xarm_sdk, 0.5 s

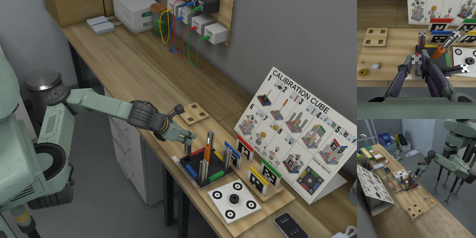R 695 36 145, 69 2 -72, 4 -100 0, 19. Base. Camera 250 -649 985, 37 63 -68, 86 -50 1
arm.set_servo_cartesian([694.8, 36.4, 145.5, 179.7, -44.0, 2.5])
arm.set_gripper_position(137)
base.move(0.0, 0.0, 0.0)

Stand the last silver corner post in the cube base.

arm.set_servo_cartesian([682.6, 19.8, 139.5, 179.5, -43.7, 2.5])
arm.set_gripper_position(61)
